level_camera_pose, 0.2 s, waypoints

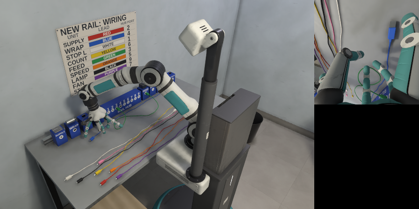R -303 907 1052, 28 96 -6, -3 8 100, 33, tips 0 -24 147, 107 -36 133, 15 20 147, -15 20 147, -113 -37 129. Base. Camera 969, 0 57 82, 100 -1 0
R424727513528596494497508600033t500500500i500500500m500500500r500500500l500500500 B500500500

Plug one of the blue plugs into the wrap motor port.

R420726513524597492471515595034i503501498m499500501
